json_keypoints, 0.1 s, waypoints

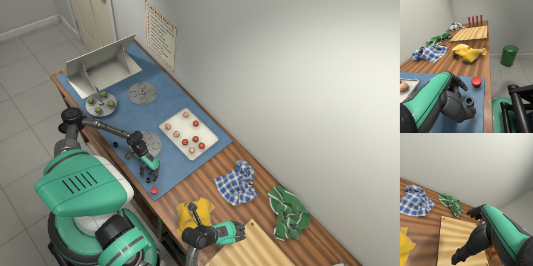R 379 -388 304, 21 -11 -97, 88 -41 24, 96, tips 15 -12 123, 21 106 124, 4 106 125, -13 107 122, -28 104 102. L 330 48 59, -37 -22 -91, -50 86 0, 28, tips 15 -17 124, 15 -77 126, 6 -43 74, -10 -41 66, -22 -39 60. Base. Camera 67 -382 1354, 42 31 -85, 74 -66 13
{"right": {"points": [353.2, -375.2, 420.1, 327.6, -364.1, 289.8, 429.8, -411.5, 317.3], "thumb": [15.0, -12.0, 123.1], "index": [21.1, 105.7, 124.2], "middle": [4.0, 106.2, 125.3], "ring": [-12.5, 106.7, 121.6], "little": [-28.1, 104.4, 102.2]}, "left": {"points": [373.6, 73.7, 167.8, 317.6, 68.5, 59.0, 341.8, 26.9, 59.2], "thumb": [14.9, -16.9, 124.4], "index": [15.2, -76.6, 125.8], "middle": [6.0, -43.4, 73.9], "ring": [-9.7, -40.7, 66.0], "little": [-21.6, -39.3, 59.7]}, "base": [0.0, 0.0, 0.000]}

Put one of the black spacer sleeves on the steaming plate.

{"right": {"points": [352.9, -374.7, 420.7, 327.5, -363.7, 290.3, 429.9, -410.4, 318.0], "thumb": [14.9, -11.9, 123.1]}, "left": {"points": [372.3, 74.3, 145.2, 319.8, 65.2, 36.0, 339.5, 31.4, 36.3], "thumb": [14.9, -22.1, 124.4], "index": [15.2, -68.4, 125.8], "middle": [6.0, -43.5, 74.1], "ring": [-9.7, -40.7, 66.1], "little": [-21.4, -39.3, 59.8]}, "base": [0.2, -0.3, 0.000]}
